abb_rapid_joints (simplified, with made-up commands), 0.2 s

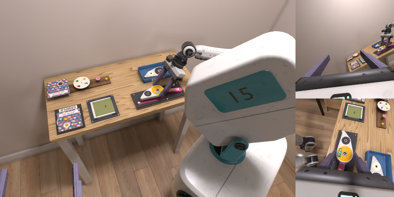R joints 88 68 -84 104 -73 68 -32, 492 -238 855, 21 48 -85, 91 -41 0, 69. L joints 10 63 67 120 -68 85 -20, 349 382 1202, 84 -53 -9, -53 -78 -33, 128. Torso joints 229. Base. Camera 89 349 1667, 39 -48 -78, -75 -67 4
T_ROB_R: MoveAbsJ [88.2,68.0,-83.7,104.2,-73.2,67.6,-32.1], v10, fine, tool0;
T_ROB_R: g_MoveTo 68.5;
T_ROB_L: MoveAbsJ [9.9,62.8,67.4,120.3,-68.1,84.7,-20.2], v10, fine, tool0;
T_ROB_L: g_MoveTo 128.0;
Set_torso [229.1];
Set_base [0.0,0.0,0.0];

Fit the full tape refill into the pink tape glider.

T_ROB_R: MoveAbsJ [86.5,68.1,-84.2,104.4,-74.0,65.8,-32.7], v80, fine, tool0;
T_ROB_R: g_MoveTo 62.6;
Set_base [-0.1,0.0,0.0];
